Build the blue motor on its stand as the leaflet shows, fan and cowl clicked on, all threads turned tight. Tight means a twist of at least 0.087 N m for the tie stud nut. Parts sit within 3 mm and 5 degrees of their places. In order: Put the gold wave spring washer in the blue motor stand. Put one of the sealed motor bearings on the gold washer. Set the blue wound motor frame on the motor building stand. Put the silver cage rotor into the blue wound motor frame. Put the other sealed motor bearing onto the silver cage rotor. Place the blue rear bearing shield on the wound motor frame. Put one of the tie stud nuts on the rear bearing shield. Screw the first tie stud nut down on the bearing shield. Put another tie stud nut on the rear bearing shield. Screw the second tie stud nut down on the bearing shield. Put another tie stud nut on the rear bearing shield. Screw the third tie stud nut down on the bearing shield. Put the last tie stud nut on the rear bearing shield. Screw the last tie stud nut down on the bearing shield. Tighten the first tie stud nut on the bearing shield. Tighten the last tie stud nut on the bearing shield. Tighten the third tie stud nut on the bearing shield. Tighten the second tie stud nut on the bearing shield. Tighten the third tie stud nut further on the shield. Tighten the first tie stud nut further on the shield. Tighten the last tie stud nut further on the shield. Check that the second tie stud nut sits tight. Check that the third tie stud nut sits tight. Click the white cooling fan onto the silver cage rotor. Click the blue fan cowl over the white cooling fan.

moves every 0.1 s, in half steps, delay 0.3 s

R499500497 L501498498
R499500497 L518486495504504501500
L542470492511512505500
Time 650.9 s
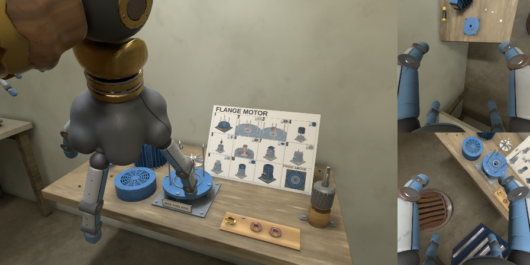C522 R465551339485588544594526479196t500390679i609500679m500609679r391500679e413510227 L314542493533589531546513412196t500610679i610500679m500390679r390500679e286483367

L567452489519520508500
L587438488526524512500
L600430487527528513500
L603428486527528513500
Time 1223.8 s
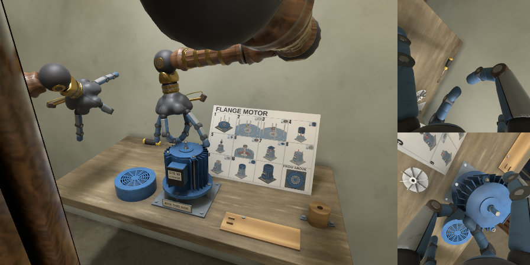C522 R477591452512598487442497419003t500489663i617500676m500512663r383500676e554503403 L396567486506557582411466530024t500522663i644500660m500478663r354500657e298545388

hold
R501502496499512497500
R501502496501526496500
R501502496499532497500e493504503
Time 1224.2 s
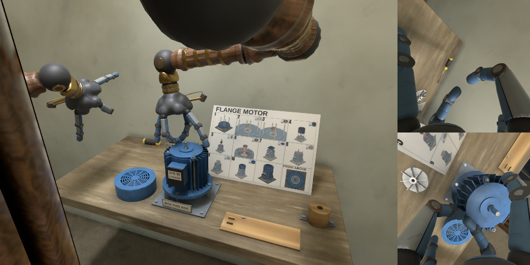C522 R477591452512598487442497419003t500489663i616500676m500512663r384500677e554503403 L396567486506557582411466530024t500522663i644500660m500478663r354500657e298545388

R502502497499528497500
R501502496501518498500
hold
R501502496500502500500
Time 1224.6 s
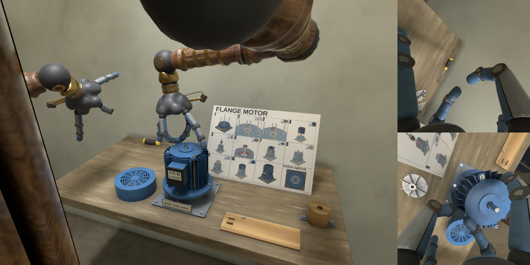C522 R477591452512598485430498428003t500489663i616500676m501512663r384500677e553503403 L396567486506557582411466530024t500522663i644500660m500478663r354500657e298545388

hold
hold
hold
R501498498500500500500
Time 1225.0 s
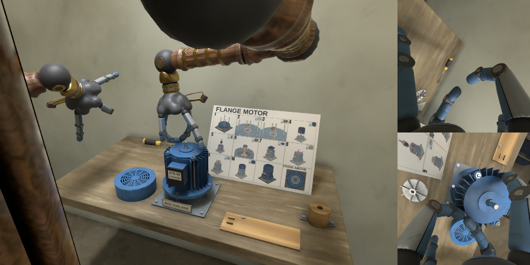C522 R477591452512598485425499433004t500489663i616500676m501512663r384500677e553503404 L396567486506557582411466530024t500522663i644500660m500478663r354500657e298545388

hold
hold
hold
Rt500519483m498471471
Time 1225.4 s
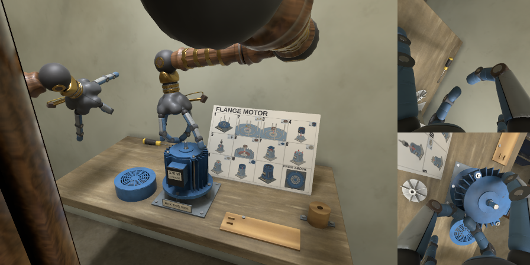C522 R477591452512598484426498433003t500489663i616500676m501512663r384500677e553503404 L396567486506557582411466530024t500522663i644500660m500478663r354500657e298545388

Rt500508494m499487490
Rt500499500m500501500
hold
Rt500498500m500502500
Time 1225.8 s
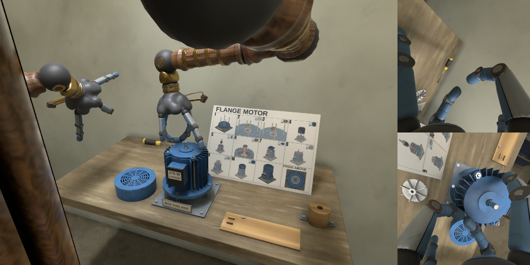C522 R477591452512598484426498433003t500489663i616500676m500512663r384500677e553503404 L396567486506557582411466530024t500522663i644500660m500478663r354500657e298545388

Rt500497500m500503500
Rt500493500i510500495m500506500r490500495
Rt500491500i517500491m500508500r483500491
Ri517500490r483500490
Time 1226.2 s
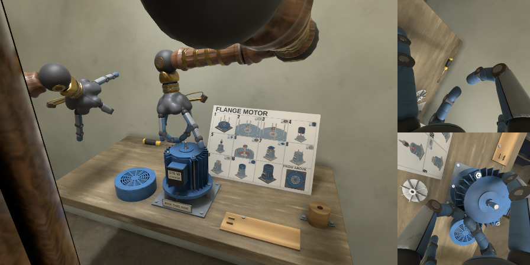C522 R477591452512598484425498433005t500488663i616500676m501513663r384500677e553503404 L396567486506557582411466530024t500522663i644500660m500478663r354500657e298545388

Ri516500489r484500489
Ri513500490r486500489
Ri510500493r489500492
Ri506500495
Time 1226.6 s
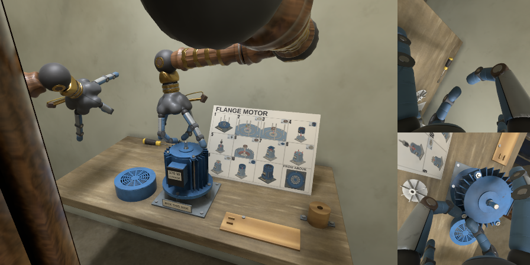C522 R477591452512598484425498433021t500479663i631500669m501520663r370500669e553503404 L396567486506557582411466530024t500522663i644500660m500478663r354500657e298545388

Ri503500498r497500497
Rr499500499
Ri504500496
Ri503500497
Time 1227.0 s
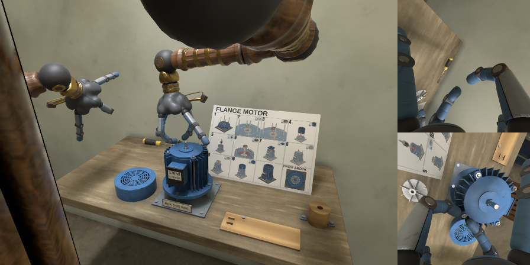C522 R477591452512598484425498433024t500478663i645500658m501521663r355500659e553503404 L396567486506557582411466530024t500522663i644500660m500478663r354500657e298545388

R501498496
R502486494i503500497
R499472490502494501500
R492472473503468502500
R483482453503438502500e508480498
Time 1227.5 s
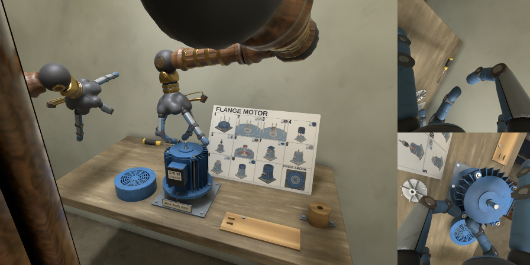C522 R477591452512598484425498433024t500478663i643500660m501521663r354500657e553503404 L396567486506557582411466530024t500522663i644500660m500478663r354500657e298545388

R477490441504422501500e504478501
R476494439504416498500e501478503
R477498437502416497500e497478505
R477500437501418496500e490478508
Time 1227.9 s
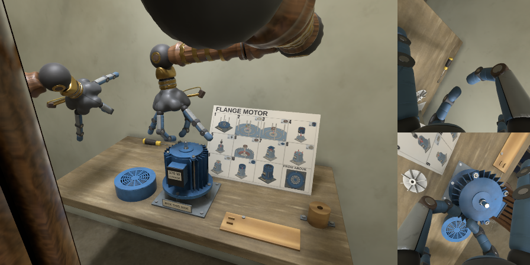C522 R475586447514598489444499417024t500478663i643500660m501521663r354500658e555500403 L396567486506557582411466530024t500522663i644500660m500478663r354500657e298545388

R482510452501438496500e487488508
R489522469501460496500
R497518483499480497500
hold
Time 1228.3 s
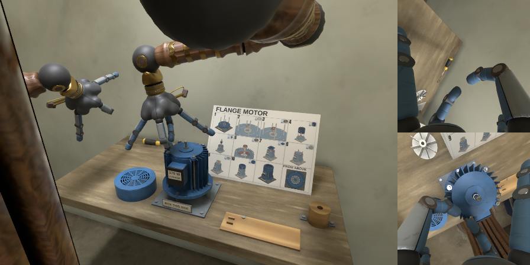C522 R470586434519598503504502400024t500478663i643500660m501521663r354500658e555494404 L396567486506557582411466530024t500522663i644500660m500478663r354500657e298545388

hold
hold
R502504497t500501499i503500497m499499499
R501508498499502502500t500505496i501500499m499492495r503500502
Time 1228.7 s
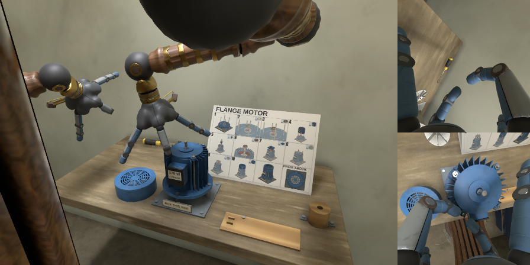C522 R469589431520598507523502403024t500478663i643500660m501521663r354500658e553494405 L396567486506557582411466530024t500522663i644500660m500478663r354500657e298545388

R501510498t500503500i503500497m500498500r499500500
R502508497t500504498i502500498m500494497r501500501
R502506497t500509494i499500500m500487491r504500504
Rt500501500i504500497m500499500r499500500
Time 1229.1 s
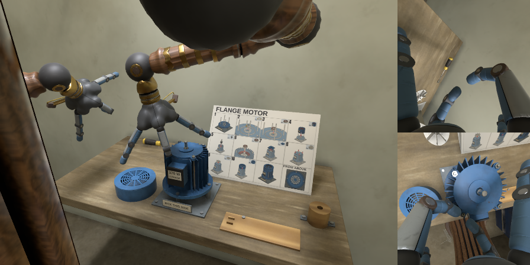C522 R469590431520598506522501403020t500480662i643500661m500519662r355500658e553495405 L396567486506557582411466530024t500522663i644500660m500478663r354500657e298545388

Rt500504498i502500498m500495497r504500503
Rt500495505i508500493m500508507r497500497
Rt500499503i505500495m500503505r497500497
Rt500501503m500501505
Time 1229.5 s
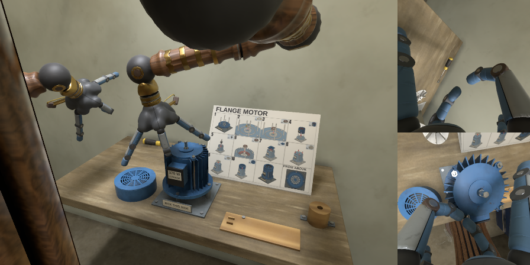C522 R469592431520598506522501402003t500487658i639500663m500510656r357500660e553496404 L396567486506557582411466530024t500522663i644500660m500478663r354500657e298545388

Rt500504501m500497502
Rt500505500m500495500
Rt500505500m500499499
Rt500501498i505500496m500497497r497500497
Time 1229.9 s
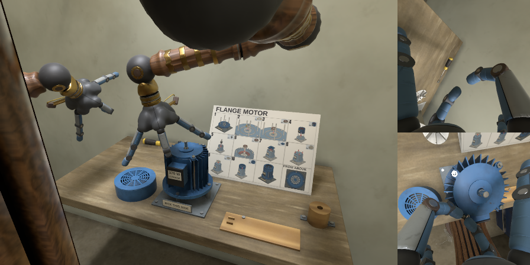C522 R469592431520598506522501402010t500485663i642500661m500515663r358500661e553496404 L396567486506557582411466530024t500522663i644500660m500478663r354500657e298545388

Rt500502497i502500498m500494495r499500499
R502500497i499500500r502500501
Ri498500502m500495498r502500502
R501498498500506500500i499500501m500496498r501500501
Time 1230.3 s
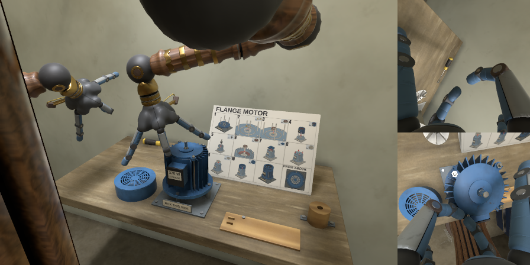C522 R469591431520598506522501402004t500489663i641500662m500512663r358500661e553496404 L396567486506557582411466530024t500522663i644500660m500478663r354500657e298545388

R501500498502512501500t500503498i500500499m500495497r501500500
R501500498502514501500t500504497i499500501m500494496r502500501
R501500498502516501500i497500502r503500502
R501500498502516501500t500505496i492500505m500493495r508500505
